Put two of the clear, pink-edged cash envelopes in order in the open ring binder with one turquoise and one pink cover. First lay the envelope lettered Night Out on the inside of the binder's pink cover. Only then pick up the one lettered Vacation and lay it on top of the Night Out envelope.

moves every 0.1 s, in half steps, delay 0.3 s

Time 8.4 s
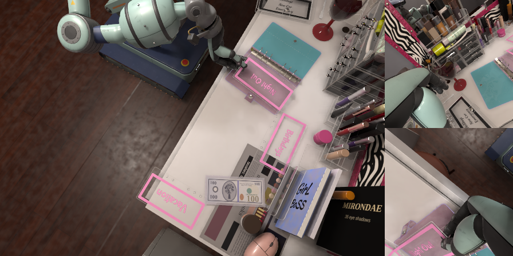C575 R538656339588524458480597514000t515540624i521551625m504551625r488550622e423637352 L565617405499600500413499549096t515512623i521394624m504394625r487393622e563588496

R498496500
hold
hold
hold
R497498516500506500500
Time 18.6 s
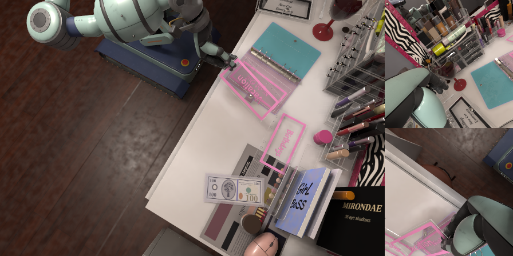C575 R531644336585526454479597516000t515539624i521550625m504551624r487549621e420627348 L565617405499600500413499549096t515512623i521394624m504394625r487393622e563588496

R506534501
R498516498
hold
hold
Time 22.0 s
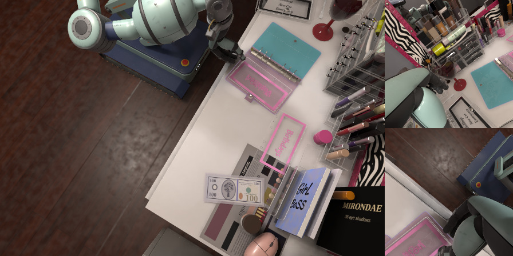C575 R532655347577558472450581531032t515522624i521569625m504570625r488567621e429627347 L565617405499600500413499549096t515512623i521394624m504394625r487393622e563588496

R438458516496484489500
R453470511497488493500
R475484505
R491494502498498498500
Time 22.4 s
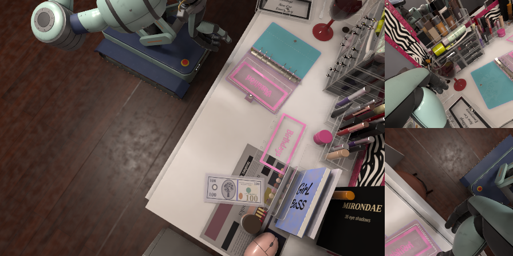C575 R518644353585548479455587520043t515517624i521576625m504575625r488576621e410617345 L565617405499600500413499549096t515512623i521394624m504394625r487393622e563588496

hold
R496500499500500500500
hold
hold
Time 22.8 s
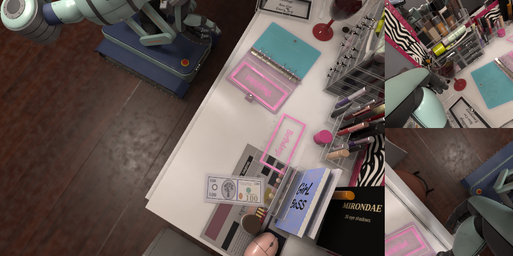C575 R514641354587546482457589517043t515517624i521576625m504575625r488576621e406613345 L565617405499600500413499549096t515512623i521394624m504394625r487393622e563588496

hold
hold
R498498502
hold
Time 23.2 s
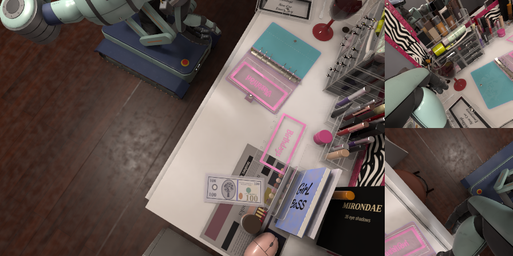C575 R514641354587546482457588517043t515517624i521576625m504575625r488576621e406613345 L565617405499600500413499549096t515512623i521394624m504394625r487393622e563588496

hold
hold
hold
hold
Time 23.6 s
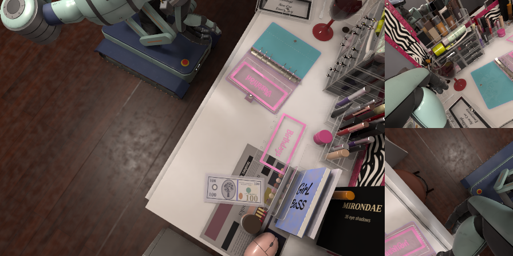C575 R514641354587546482457588517043t515517624i521576625m504575625r488576621e406613345 L565617405499600500413499549096t515512623i521394624m504394625r487393622e563588496

hold
hold
hold
hold
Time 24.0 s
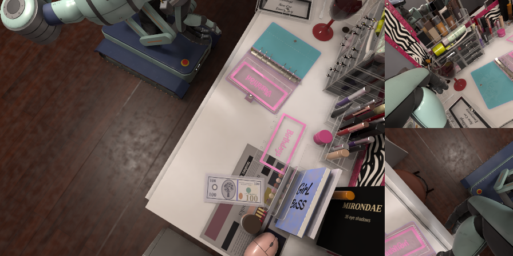C575 R514641354587546482457588517043t515517624i521576625m504575625r488576621e406613345 L565617405499600500413499549096t515512623i521394624m504394625r487393622e563588496

done
